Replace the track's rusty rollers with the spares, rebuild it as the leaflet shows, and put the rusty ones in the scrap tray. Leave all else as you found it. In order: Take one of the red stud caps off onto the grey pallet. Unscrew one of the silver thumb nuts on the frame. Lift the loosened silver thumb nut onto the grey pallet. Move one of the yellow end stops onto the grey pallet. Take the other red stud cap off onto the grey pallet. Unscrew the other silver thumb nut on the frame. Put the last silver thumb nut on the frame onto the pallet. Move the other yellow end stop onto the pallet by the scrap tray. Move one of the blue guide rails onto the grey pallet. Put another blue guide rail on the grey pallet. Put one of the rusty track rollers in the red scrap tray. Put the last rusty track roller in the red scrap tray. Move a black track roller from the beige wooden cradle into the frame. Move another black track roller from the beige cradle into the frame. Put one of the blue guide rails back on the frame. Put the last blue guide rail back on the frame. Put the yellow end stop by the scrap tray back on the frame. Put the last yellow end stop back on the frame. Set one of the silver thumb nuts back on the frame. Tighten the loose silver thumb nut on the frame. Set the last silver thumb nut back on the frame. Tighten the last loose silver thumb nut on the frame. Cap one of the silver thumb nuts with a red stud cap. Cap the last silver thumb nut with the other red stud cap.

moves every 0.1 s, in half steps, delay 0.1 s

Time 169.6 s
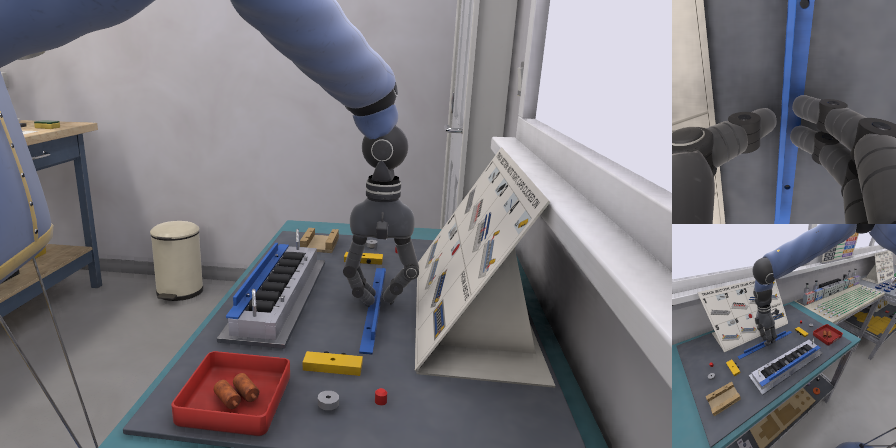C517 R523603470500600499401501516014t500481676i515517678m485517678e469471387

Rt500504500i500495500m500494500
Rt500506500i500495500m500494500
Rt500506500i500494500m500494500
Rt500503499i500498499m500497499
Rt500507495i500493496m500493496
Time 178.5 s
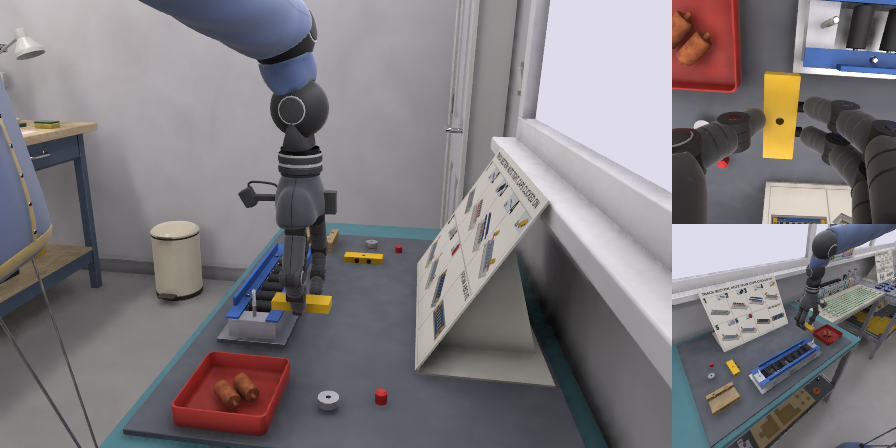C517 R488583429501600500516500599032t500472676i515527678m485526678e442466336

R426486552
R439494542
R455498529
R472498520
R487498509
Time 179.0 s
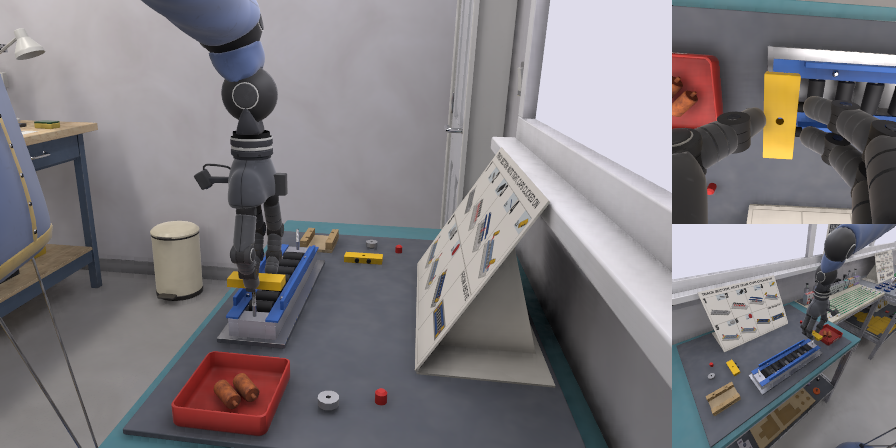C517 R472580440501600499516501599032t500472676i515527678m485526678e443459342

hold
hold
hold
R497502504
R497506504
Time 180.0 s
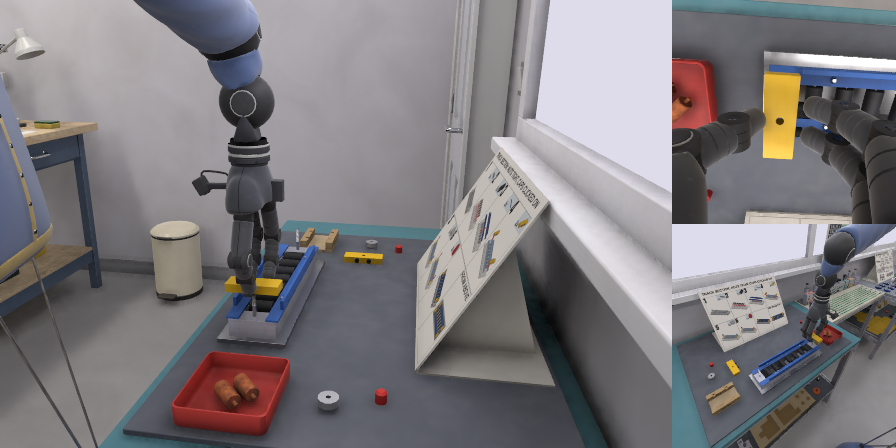C517 R471583441501600499516501599032t500472676i515527678m485526678e445460343

hold
hold
R499512503
R499528503e509516500
R498534501
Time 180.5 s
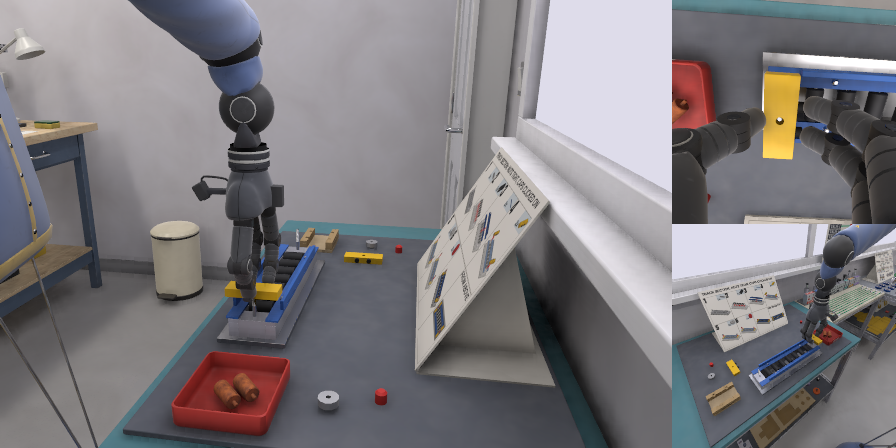C517 R471586441501600499516501599032t500472676i515527678m485526678e446462344

R496530502
R496524502
R498514501
R498506501
hold
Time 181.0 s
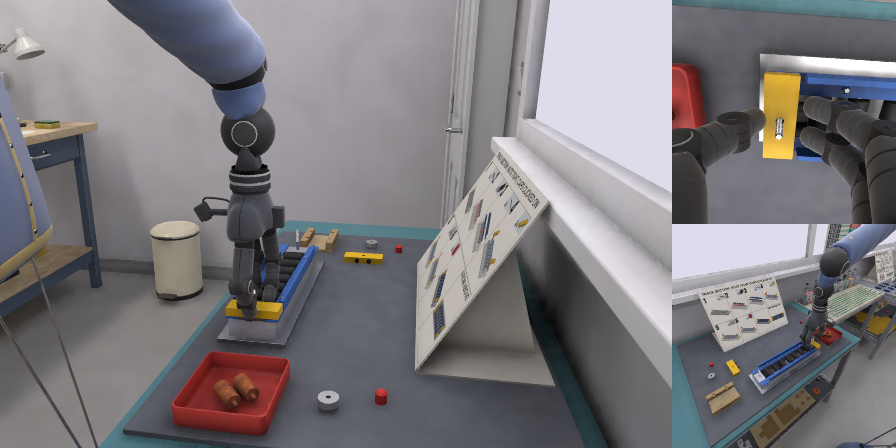C517 R471593441501600499516501599032t500472676i515527678m485526678e448466345

hold
Rt500506498i500496499m500495499
Rt500501500i500499500m500499500
Rt500498500i500502500m500502500
Rt500497500i500503500m500503500
Rt500496500i500504500m500504500
Rt500496500i500504500m500504500
R497492504m500504500
R497472504
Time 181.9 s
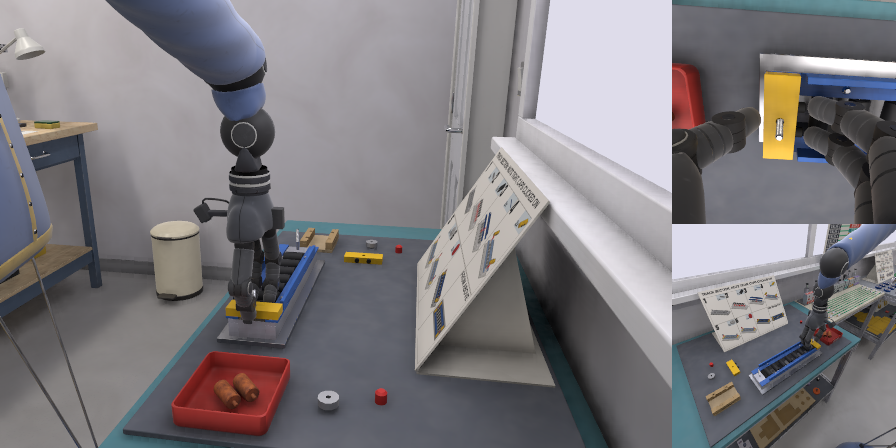C517 R471593441501600499516501599042t500467677i515531678m485531678e448466344

R499452503e483474493
R499440503500496500500e478468494
R503442510500490500500e485470501
R520458537498472501500i500501500
R536476567498450501500
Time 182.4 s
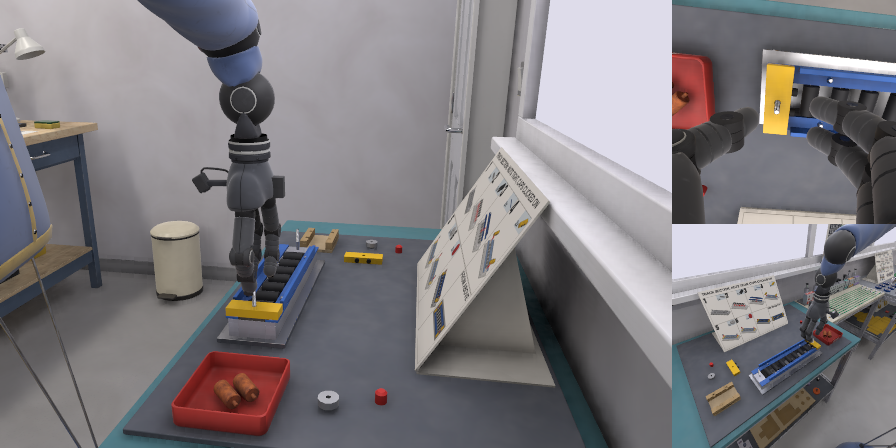C517 R472581443501600500510500599045t500466677i515532678m485533678e445459344

R551490589498432501500e543484583
R554494594500418500500e543484591
R553496592500412500500e538486591
R548498588502410499500e533488589
R547498586502408499500e527490588
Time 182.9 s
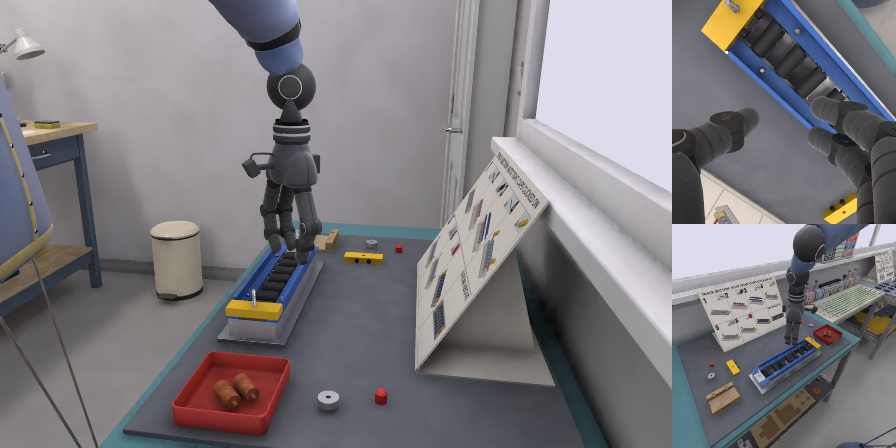C517 R486579466500600499442501581045t500466677i515533678m485533678e455453368

R548496583502406499500e523488588
R548498583502404499500e520486591
R545498582502406499500e516486592
R545498582501406497500e512488594
R547498582501406497500e508488594
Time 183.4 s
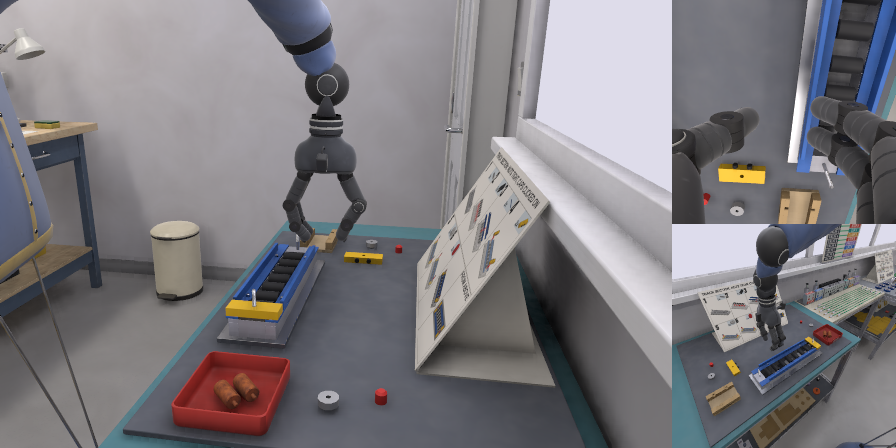C517 R499579489499600499400499505045t500466677i515533678m485533678e460448395

R548498583502404499500e505490600
R549504585502406499500e502494604
R551512589502406499500e500500612
R551528589501408497500e503516614
R546544580503414496500
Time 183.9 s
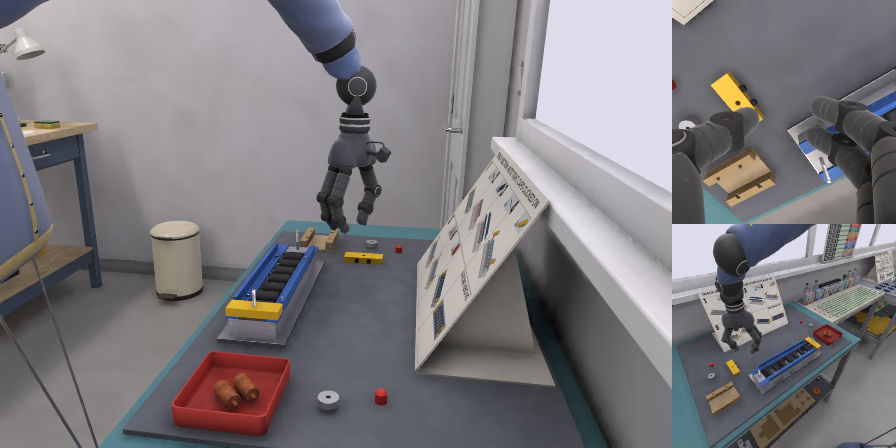C517 R513581513499600499435498424045t500466677i515533678m485533678e460445425

R533558557504430498500e519552565
R518560533502448499500e530568529
R506548515501468497500e528560505
R500530504501482497500e518538495
R497512499502492499500
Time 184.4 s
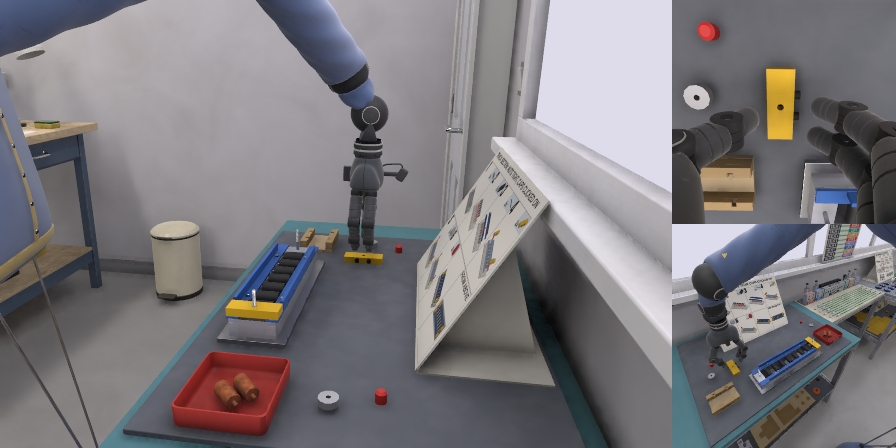C517 R519596524500600499481499402045t500466677i515533678m485533678e464458441

hold
hold
hold
R499512503
R497526504
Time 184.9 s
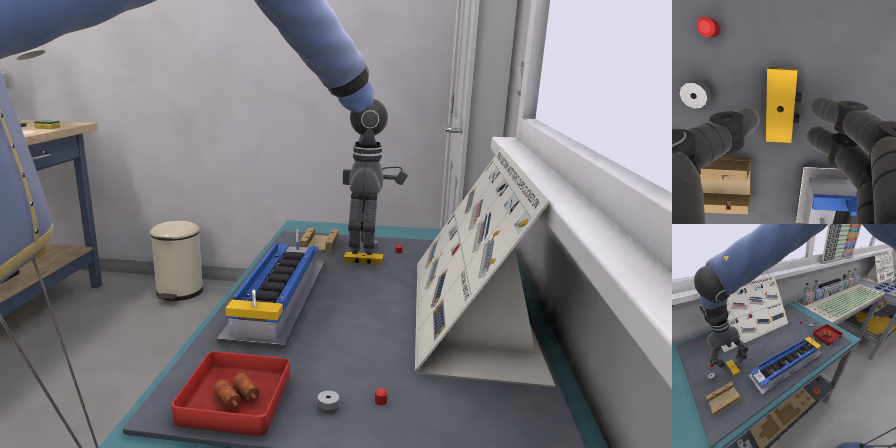C517 R519597524500600500484500401045t500466677i515533678m485533678e465459440

R496530502
R496522502
R496514502
R499508503
hold
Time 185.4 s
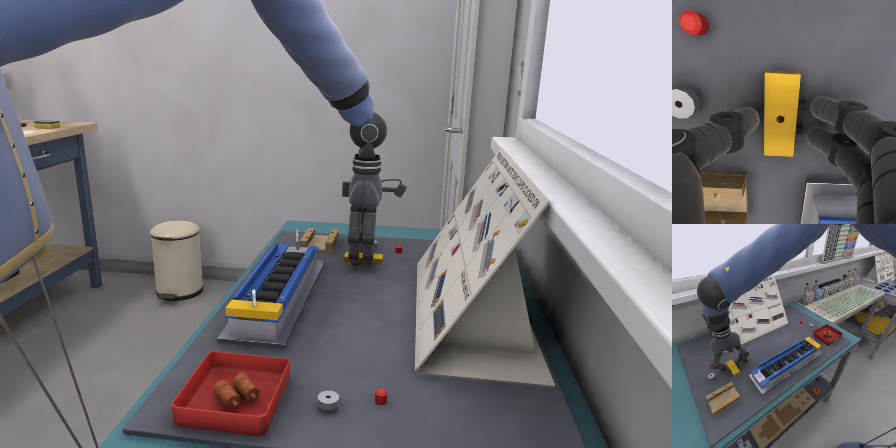C517 R519604525500600499484499401045t500466677i515533678m485533678e467464441

R498500501
hold
hold
R498496501499500498500t500504500i500496500m500495500
Rt500512500i500488500m500488500
R496498502m500488500
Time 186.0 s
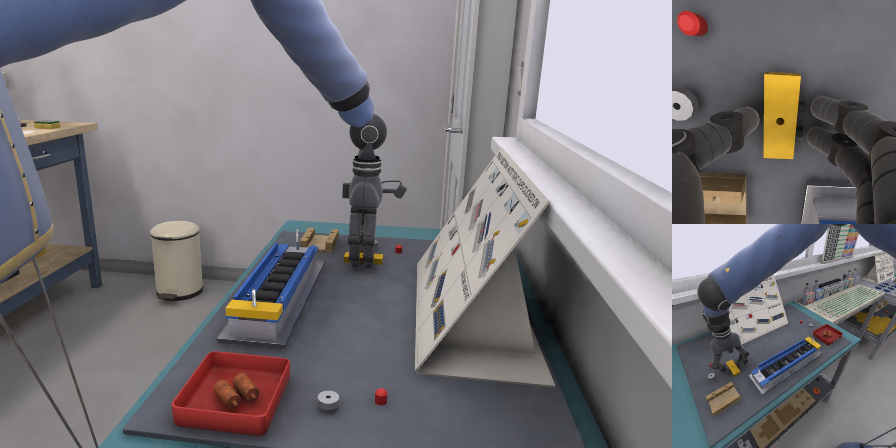C517 R519604524500600499484499401044t500466677i515533678m485533678e467464441

Rt500502500i500498500m500498500
Rt500505498i500498499m500496498
Rt500509496i500494497m500493497
Rt500511496i500493497m500491497
Rt500513496i500491497m500489497
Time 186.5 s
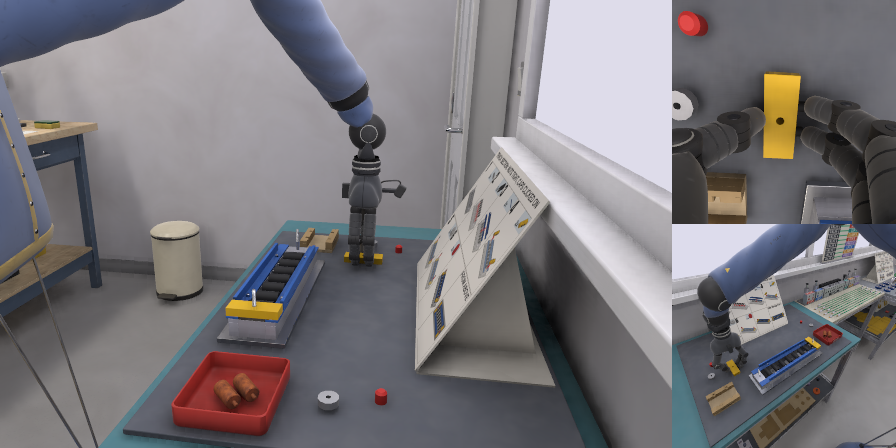C517 R519604524501600499484499401033t500472677i515527678m485527678e467464441

R498494501i500491498
R496474502
R494450501
R477426496
R456416490
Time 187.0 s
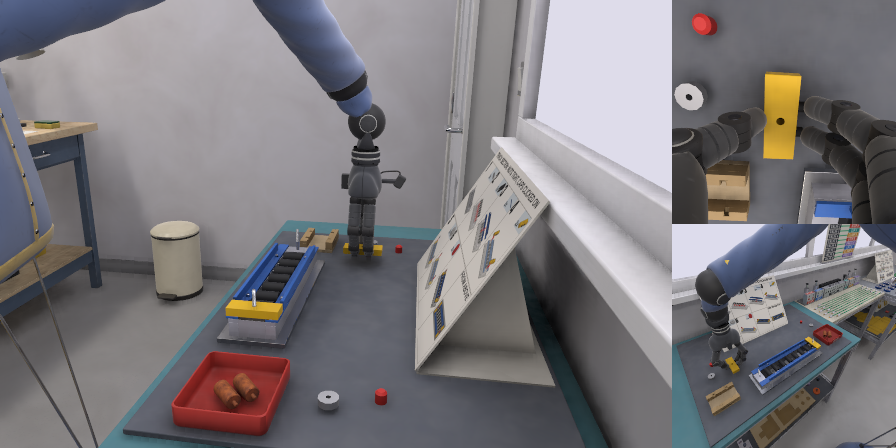C517 R518597524501600499483500401032t500473676i515527678m485527678e466460440

R432422485
R415440482e477448458
R406462478e481458458
R403478478e487472459
R413488482e492482465
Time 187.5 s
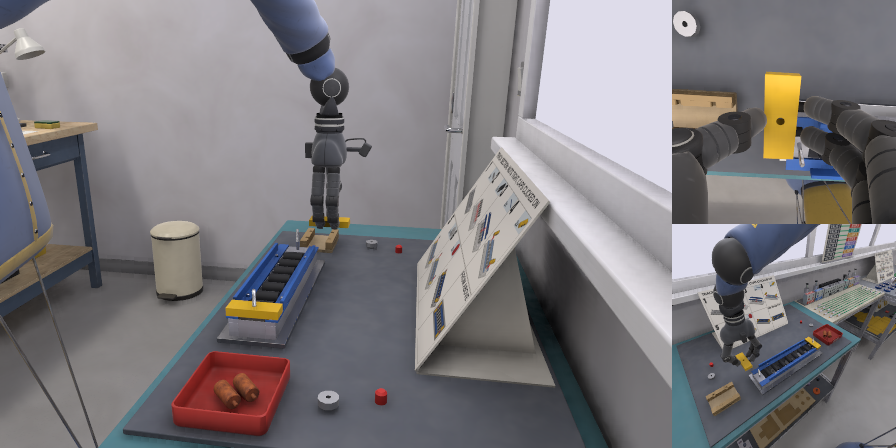C517 R497581519502600500483500401032t500473676i515527678m485527678e460445429

R431494486e496492475
R451498490e499496485
R468498495
hold
hold
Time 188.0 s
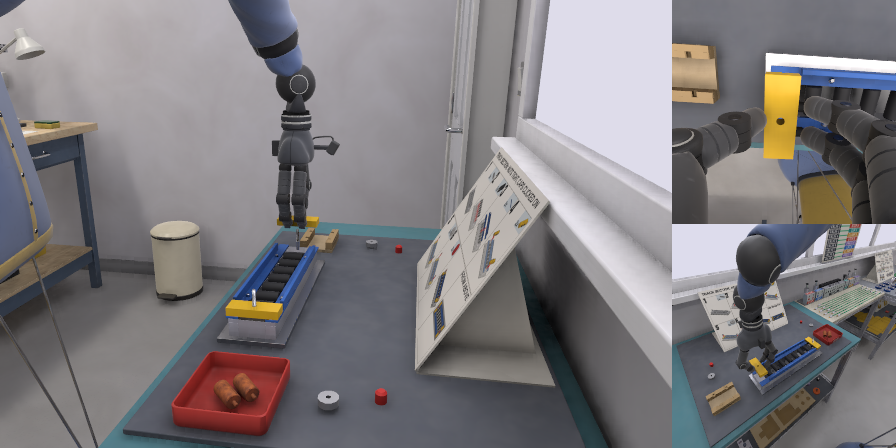C517 R483580515501600500484500401032t500473676i515527678m485527678e458441422

R498500501
hold
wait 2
R498500501
R498506501
R499508503
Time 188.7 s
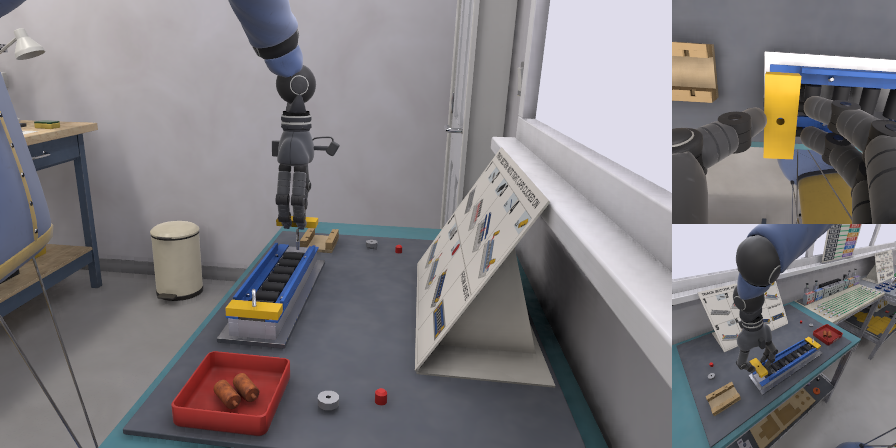C517 R483580515500600499483499401032t500473676i515527678m485527678e458441422

R497506504
R496506502
R498508501
hold
hold
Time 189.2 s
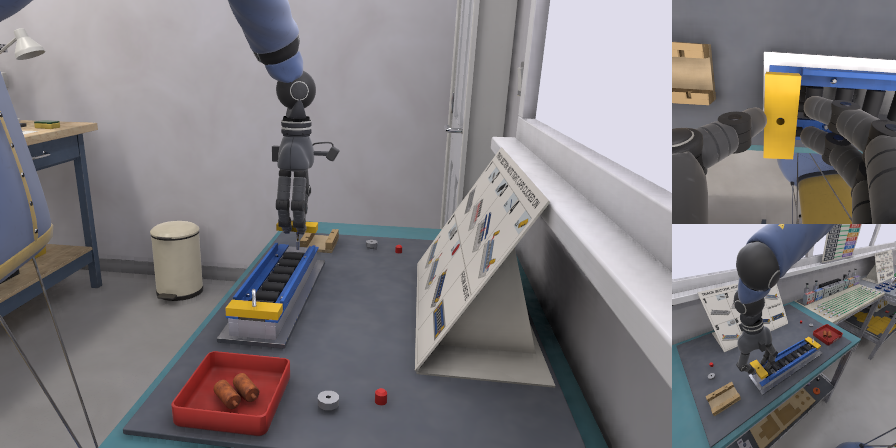C517 R483583515500600499483499401032t500473676i515527678m485527678e459443423

hold
R496512502
R496528502
R498536501
R499532503
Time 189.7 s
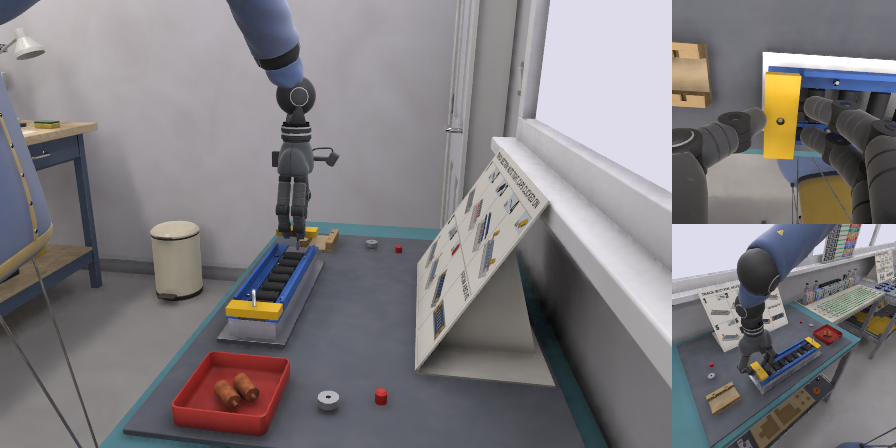C517 R483587515500600499483499401032t500473676i515527678m485527678e460445423

R497524504
R496516502
hold
hold
hold
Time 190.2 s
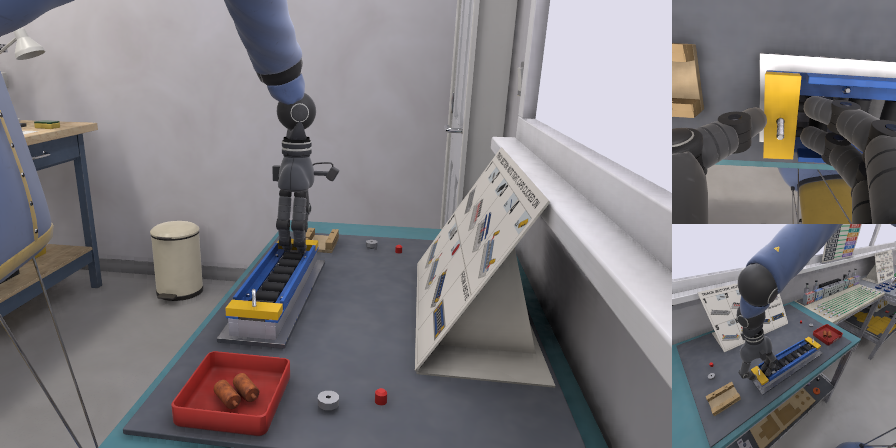C517 R483593515500600499483499401032t500473676i515527678m485527678e463449424

Rt500509498i500493498m500492498
Rt500503499i500498499m500497499
Rt500499500i500501500m500501500
Rt500498500i500502500m500502500
Rt500497500i500503500m500503500
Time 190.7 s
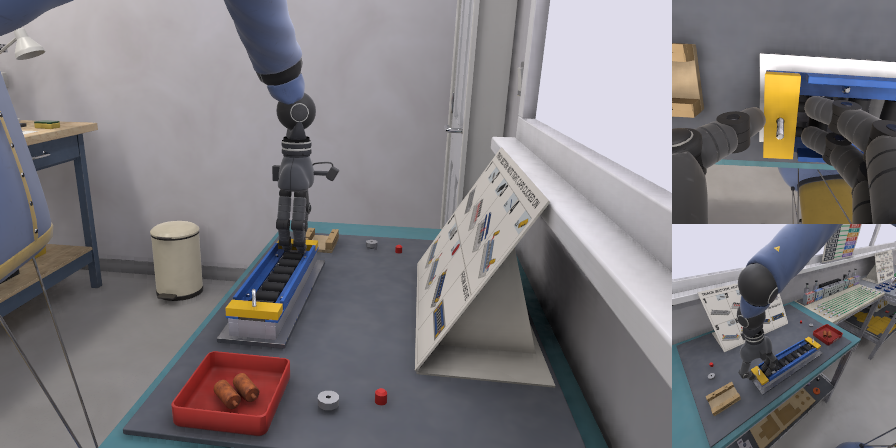C517 R483593515500600499483499401036t500471677i515528678m485528678e463449424

Rt500496500i500504500m500504500
Rt500496500i500504500m500504500
hold
R498494501
R498476501t500499500
R498456501e485474493
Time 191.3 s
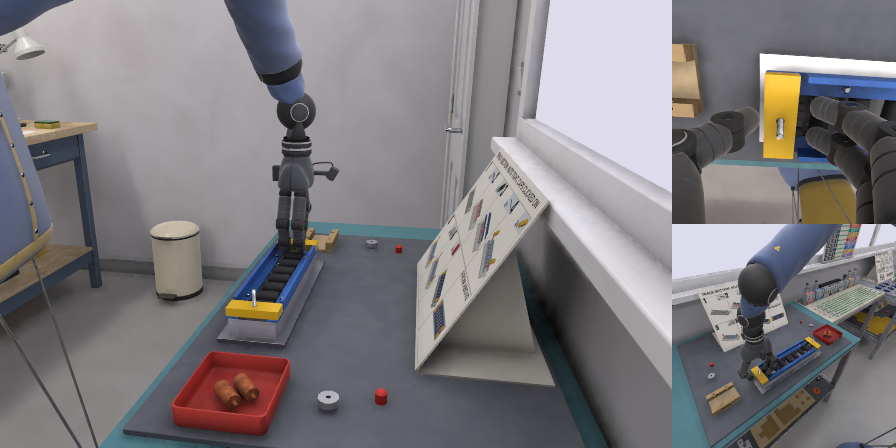C517 R483593515500600499483499401044t500466677i515533678m485533678e462449424

R497444504e480466493
R504444507500496500500
R523458522500484500500
R546474539500472500500
R565488553500460500500
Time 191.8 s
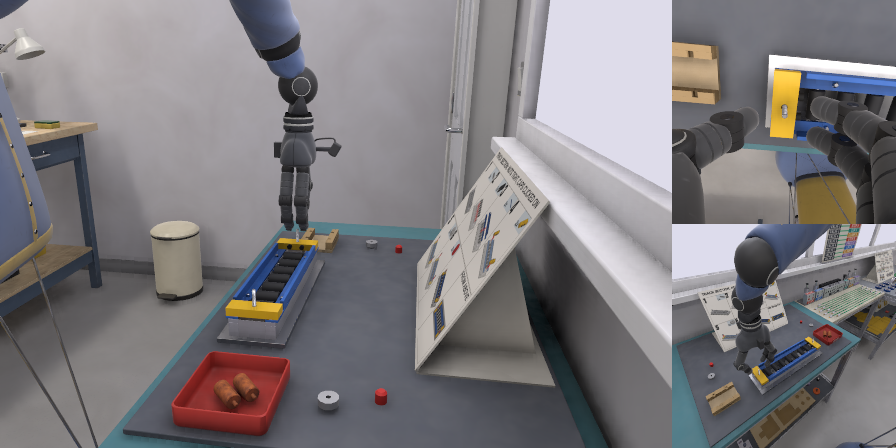C517 R486580517501600500489500401045t500466677i515533678m485533678e458441424

R576496563500450500500
R577500563500444500500
R577502563499440498500e491512596
R577508563501438497500e501532589
R576516561501440497500e520566569
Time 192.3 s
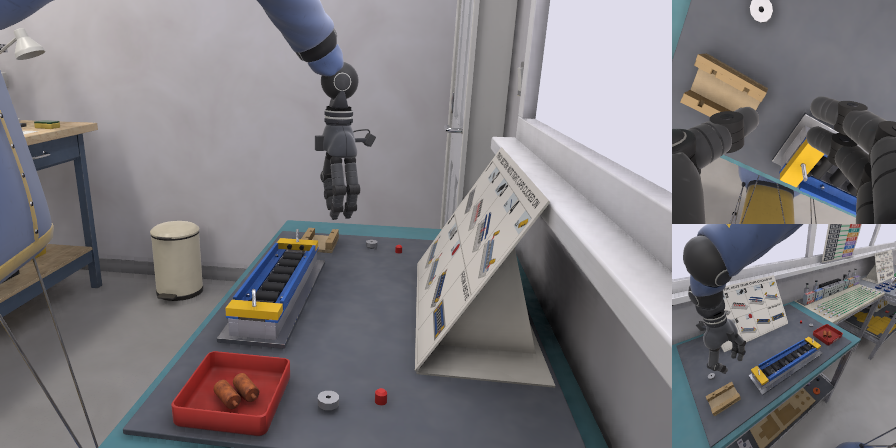C517 R506579533499600499536499407045t500466677i515533678m485533678e456443446

R571536555501444497500e532590558
R561552549502448499500e533600552
R541560533501458497500e527586540
R521558518501470497500e515560528
R507542508501480497500e509538516
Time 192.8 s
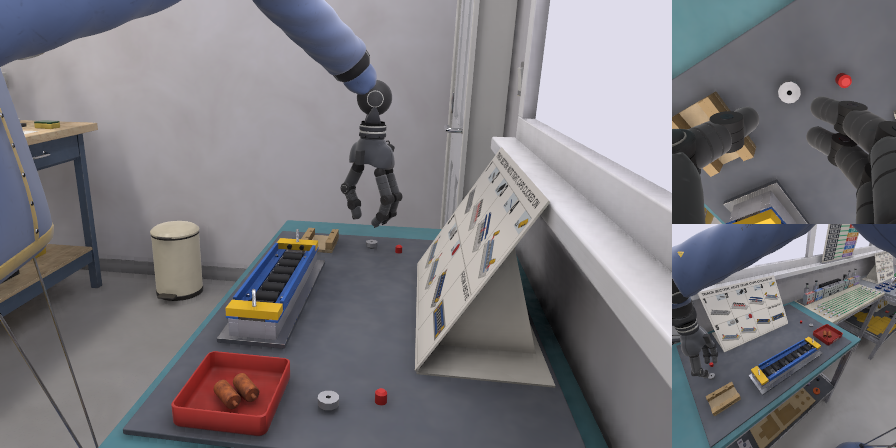C517 R524590547499600499577500436045t500466677i515533678m485533678e461463462

R499524503501490497500
R497512499
hold
hold
hold
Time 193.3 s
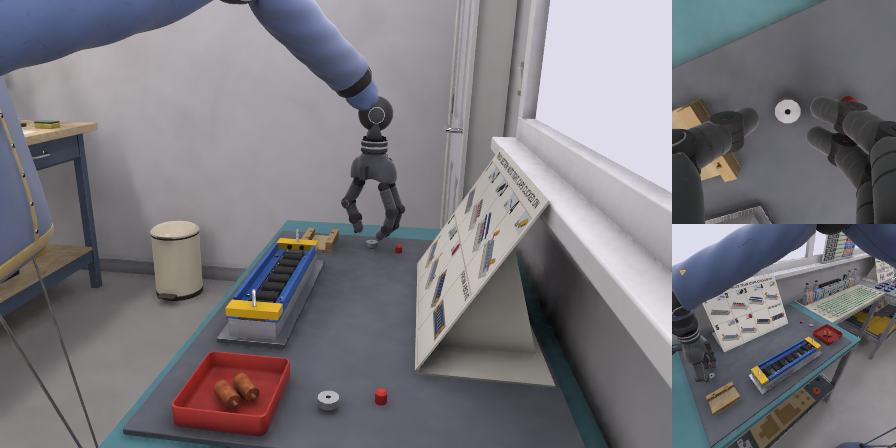C517 R525597548500600500582500443045t500466677i515533678m485533678e462468464

R497510499t500505500i500495500m500494500
R497524499
R497528499t500505500i500495500
R498522501t500502500i500499500m500499500
R498516501t500505499i500496499m500496499
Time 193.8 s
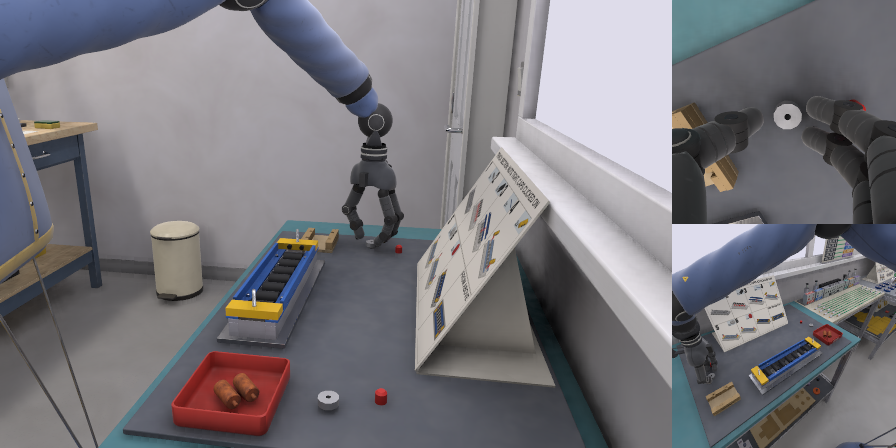C517 R525601548500600500582500443036t500470677i515529678m485528678e463470464

R497508499t500502499i500498499m500498499
R497502499t500506498i500495499m500494499
Rt500499501i500500501m500500501
Rm500501501
Rm500503501
Rt500504500i500497500m500497500
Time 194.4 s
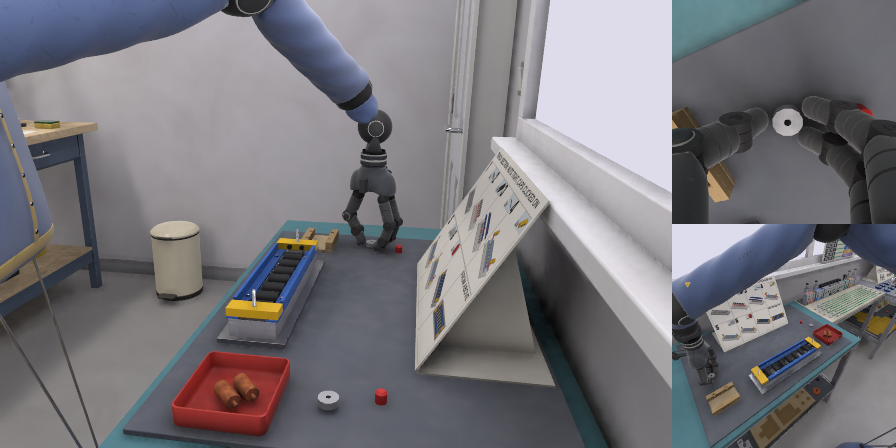C517 R525604548500600500582500443030t500473677i515526678m485524678e464472464

Rt500505500i500495500m500495500
R498500501t500506500
Rt500505500i500495500m500495500
Rt500506500i500495500m500495500
Rt500506499i500495500m500495500
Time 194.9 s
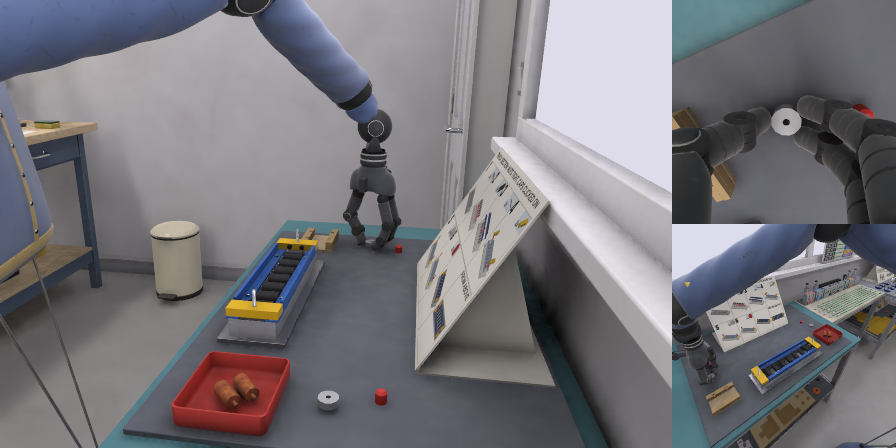C517 R525604548500600500582500443020t500477677i515520678m485519678e464472464

Rt500502499i500495500m500499500
Rt500505498i500498499m500498499
Rt500509497i500496498m500495498
R499498498t500514495i500493497m500491497
R499480498499498498500t500514495m500491497
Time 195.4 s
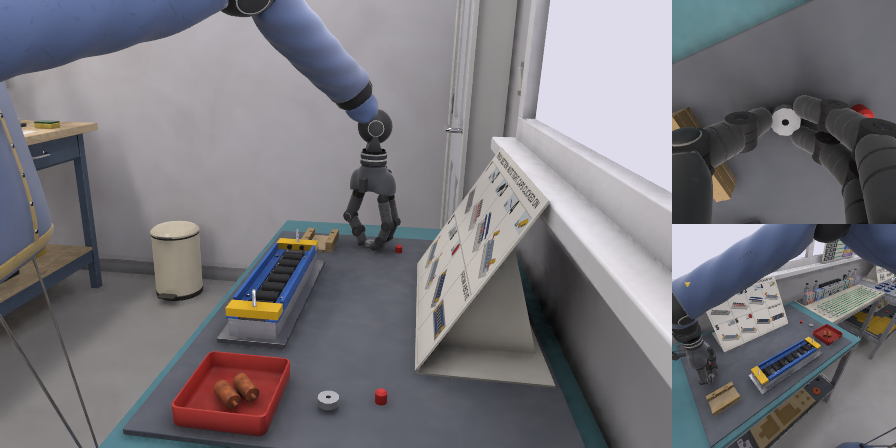C517 R525604548500600500582500443016t500479677i515517678m485518678e464472464

R496456497499496498500i500492497m500490496
R484430491500492500500
R471416480500488500500m500489496
R456422465500486500500
R442436456499484503500
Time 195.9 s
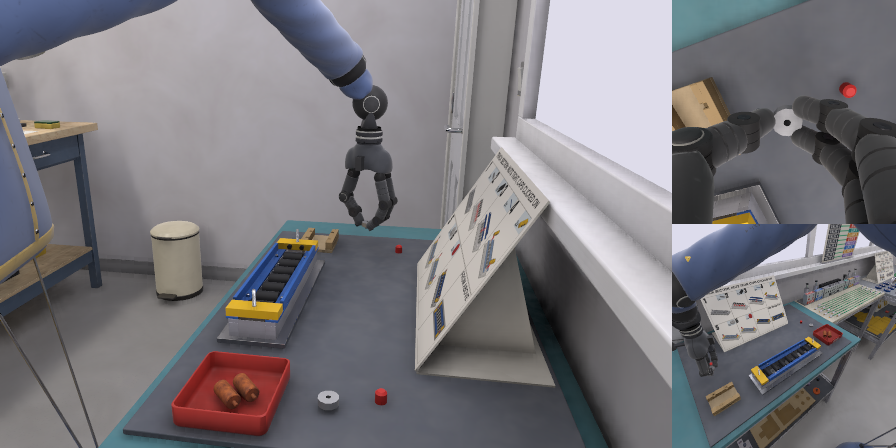C517 R521589545501600500586499449014t500481676i515517677m485518678e461461459

R430452447499484503500
R425468445499484503500
R423480442498482501500
R419488439498482501500
R420494441499484503500
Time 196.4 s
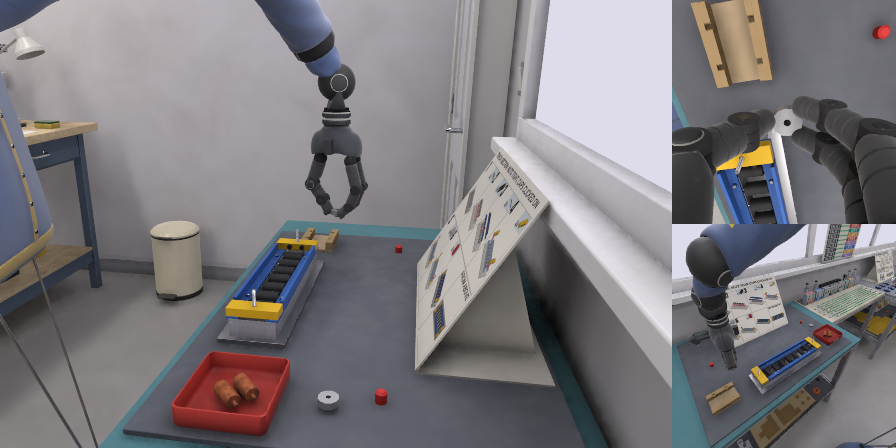C517 R502580529502600500593498464014t500481676i515516677m485518678e457444441

R424496444499484503500
R432500451499488503500
R444498460499492503500
R461498474499494503500
R473498483
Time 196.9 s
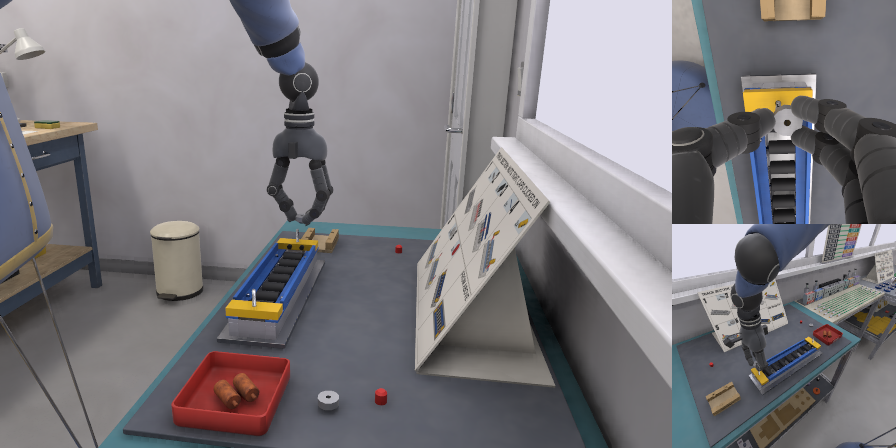C517 R484579515501600500597499475014t500481676i515515677m485518678e455437425

R487500493t500507498i500498500m500491497
hold
R498498501
Rt500508497
R497498504
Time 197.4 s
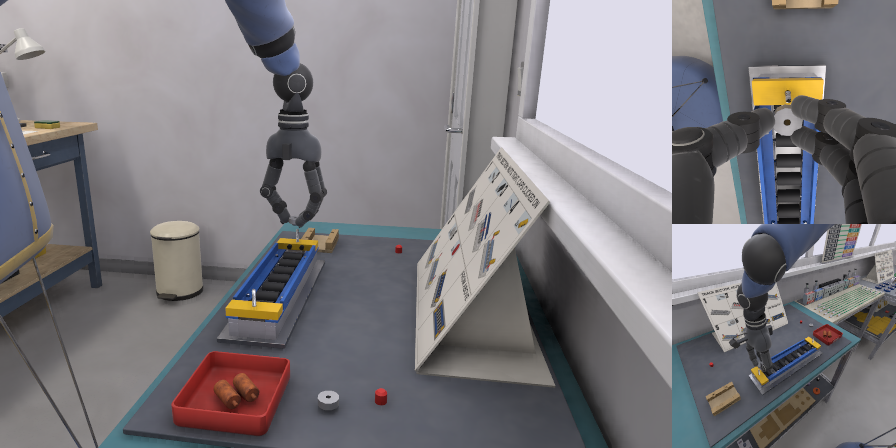C517 R482579513500600500597500476014t500480677i515515677m485518678e455436422

R502506512
R506514519
R504514516
R499510507
R496506502
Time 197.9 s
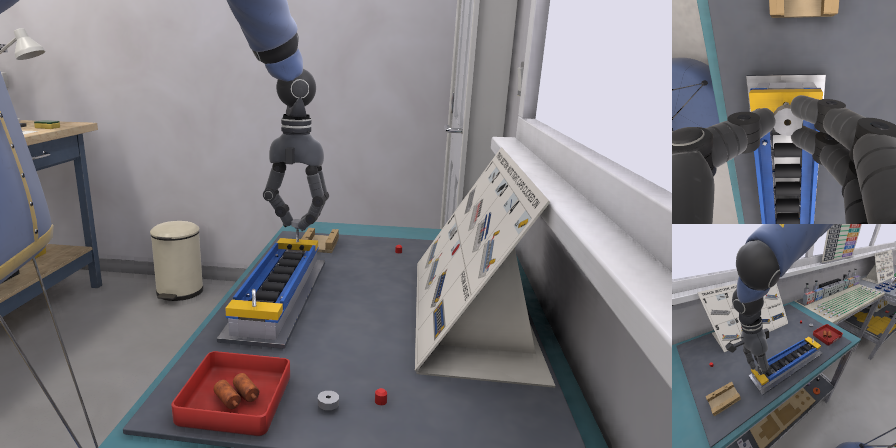C517 R483582516500600500597500476014t500481676i515515677m485518678e456438425

R496506500501500497500
R498504501
hold
hold
hold
R496502502
